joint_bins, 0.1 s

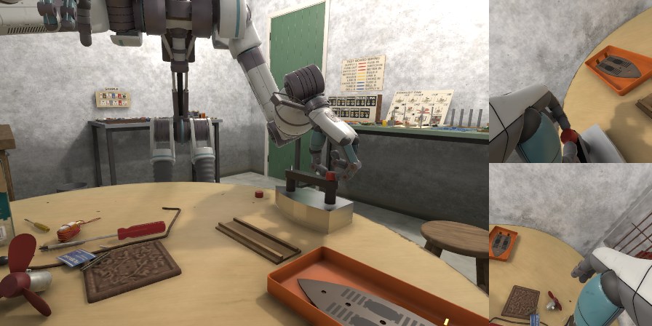R joints 81 58 -52 131 -126 92 -119, 613 -213 422, 0 0 -100, 100 0 0, 119, tips 21 -14 152, 30 130 154, 6 130 155. L joints 27 24 -9 113 3 -87 37, 655 313 114, -1 1 -100, -92 -40 0, 10, tips 25 -36 132, 26 -79 134, 9 -54 88. Torso joints 504. Base. Camera 1236 -55 291, -95 25 -21, 25 97 0

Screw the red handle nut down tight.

128 128 128 128 128 127 128 255 128 128 128 128 128 128 128 128 128 130 141 126 123 162 144 94 0 128 128 128 128 128 128 128 128 127 128 128 128 128
